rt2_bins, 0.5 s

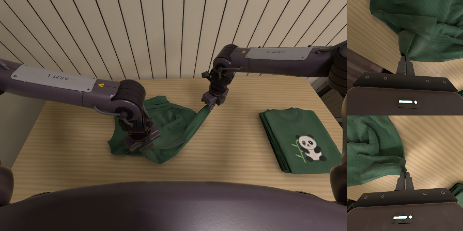R 534 -181 150, 0 0 -100, 57 -82 0, 2. L 324 103 186, 0 0 -100, 57 -82 0, 2. Base. Head 0 58. Camera 126 0 737, 53 0 -85, 0 -100 0

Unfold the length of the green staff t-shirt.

0 167 149 149 128 127 165 252 133 116 141 128 128 165 255 128 128 128 128 128
